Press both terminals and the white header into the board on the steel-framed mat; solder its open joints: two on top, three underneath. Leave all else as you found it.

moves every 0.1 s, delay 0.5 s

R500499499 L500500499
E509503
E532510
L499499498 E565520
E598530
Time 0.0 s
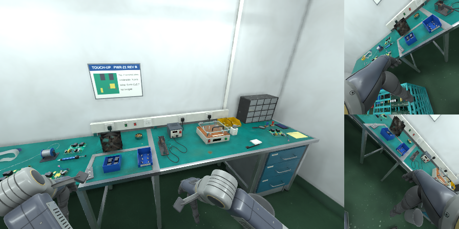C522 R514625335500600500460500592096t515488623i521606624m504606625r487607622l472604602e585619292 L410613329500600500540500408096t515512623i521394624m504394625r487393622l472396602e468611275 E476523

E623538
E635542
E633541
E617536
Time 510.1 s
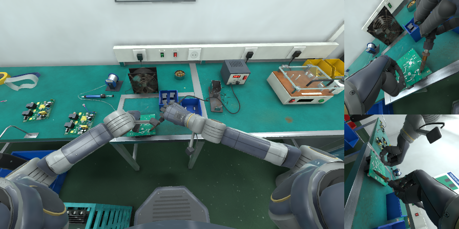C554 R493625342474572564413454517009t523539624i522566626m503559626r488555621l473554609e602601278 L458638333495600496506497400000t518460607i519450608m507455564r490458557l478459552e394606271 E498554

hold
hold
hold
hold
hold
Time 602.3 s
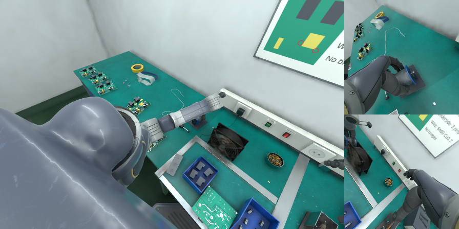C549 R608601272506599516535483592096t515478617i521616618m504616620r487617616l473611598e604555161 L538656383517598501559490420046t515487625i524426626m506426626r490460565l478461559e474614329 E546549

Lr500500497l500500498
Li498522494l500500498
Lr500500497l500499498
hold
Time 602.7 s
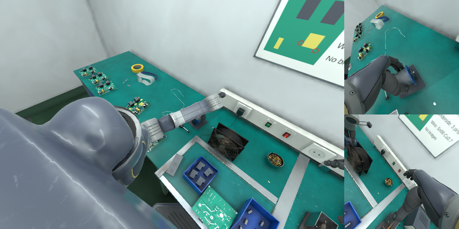C549 R608601272506599516535483592096t515478617i521616618m504616620r487617616l473611598e604555161 L538656383517598501559490420042t515484624i523427625m506427625r490460564l479461558e474615329 E546549

Lr500499497l500499498
hold
hold
Lr500499499l500499498
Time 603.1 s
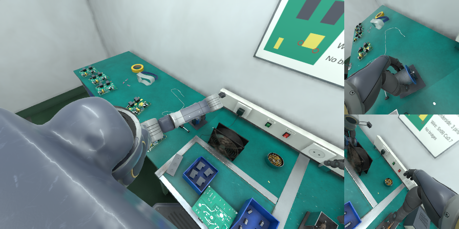C549 R608601272506599516535483592096t515478617i521616618m504616620r487617616l473611598e604555161 L538656383518598501559490420041t515484624i524427625m506427625r490460559l479460554e474615329 E546549

hold
L499496499
L499491499r499499499
L500487499
L500484499
L499488499
L498490499
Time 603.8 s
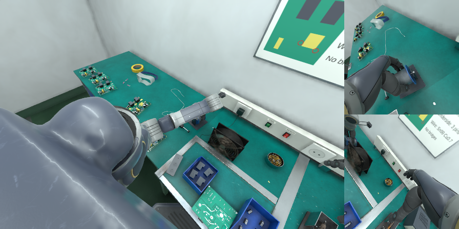C549 R608601272506599516535483592096t515478617i521616618m504616620r487617616l473611598e604555161 L538656383518598501559490420041t515483624i524427625m506427625r490458556l478458551e474615329 E546549

Le500495504
hold
hold
hold
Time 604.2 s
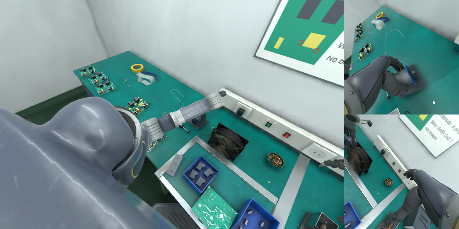C549 R607601272506599516535483592096t515478617i521616618m504616620r487617616l473611598e604555160 L538653382518598500559490420041t515483624i524427625m506427625r490457556l478458551e474614328 E546549

hold
L496488503500502500500
L493480507500504500500
L491475510500505500500
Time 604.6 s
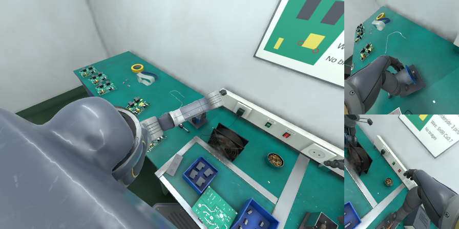C549 R607601272506599516535483592096t515478617i521616618m504616620r487617616l473611598e604555160 L538652382518598500559490420041t515483624i524427625m506427625r490457556l478458551e474613329 E546549

L490474510499505500500
L489474513500506500500
L489475514500509500500
L487476518500512500500e487489511
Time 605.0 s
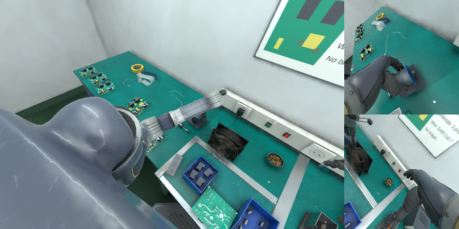C549 R607601272506599516535483592096t515478617i521616618m504616620r487617616l473611598e604555160 L537650384518598500558490419041t515483624i524427625m506427625r490457556l478458551e473613330 E546549

L485478522500514500500e484488511
L484479524500515500500e485488509
L484479524500515500500e486487508
L484478524500515500500e486486509
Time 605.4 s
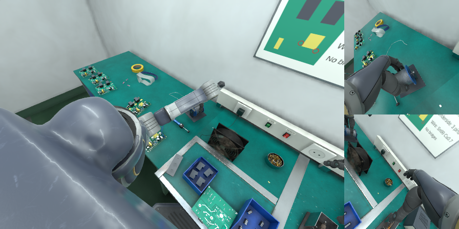C549 R607601272506599516535483592096t515478617i521616618m504616620r487617616l473611598e604555160 L533640389517598498550489414041t515483624i524427625m506427625r490457556l478458551e469609333 E546549

L484478524500516500500e487486509
L485478524501516500500e489485509
L485479523501516499500e490484508
L484480522500516499500e491484508
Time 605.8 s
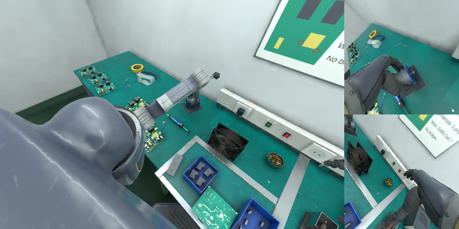C549 R608601272506599516535483592096t515478617i521616618m504616620r487617616l473611598e604555160 L527632399516598494530489405041t515483624i524427625m506427625r490457556l478458551e463604337 E546549

L483482519500516500500e492485507
L482485516501515500500e492487506
L482487514501515500500
L482489511500516500500t506458485
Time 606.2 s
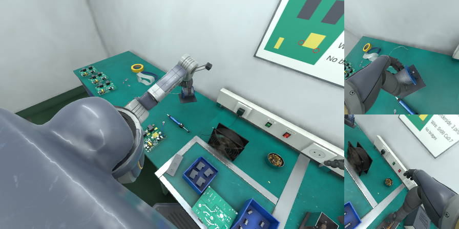C549 R607601272506599516535483592096t515478617i521616618m504616620r487617616l473611598e604555160 L521624410514599490507489401041t515483624i524427625m506427625r490457556l478458551e458598341 E546549

L482490510500516500500
L482490510501516500500
L481490509501516500500
L483491508500515500500
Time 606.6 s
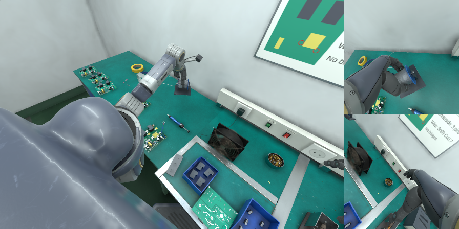C549 R607601272506599516535483592096t515478617i521616618m504616620r487617616l473611598e604555160 L515619417513598487486489402041t515483624i524427625m506427625r490457556l478458551e455594343 E546549

L485492507500513500500
L489492505501510500500
L492493503501507500500
hold
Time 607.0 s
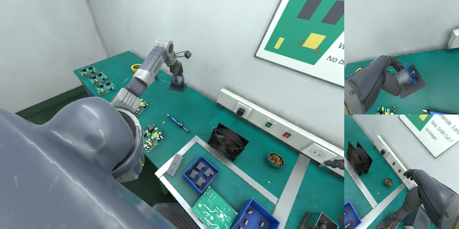C549 R608601272506599516535483592096t515478617i521616618m504616620r487617616l473611598e604555160 L506616424509598485460490409041t516483624i524427625m506427625r490457556l478458551e452588345 E546549

hold
L500495498
hold
hold
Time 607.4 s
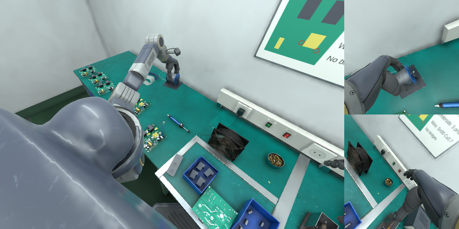C549 R608601272506599516535483592096t515478617i521616618m504616620r487617616l473611598e604555160 L500614427506598484445490417041t516483624i524427625m506427625r490457556l478458551e452584347 E546549

hold
hold
L500494497
hold
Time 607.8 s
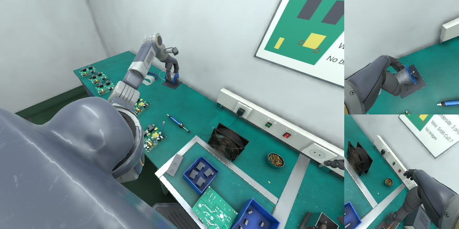C549 R608601272506599516535483592096t515478617i521616618m504616620r487617616l473611598e604555160 L499614428506598484443490418041t516483624i524427625m506427625r490457556l478458551e452584347 E546549

Lt503458485
hold
hold
hold
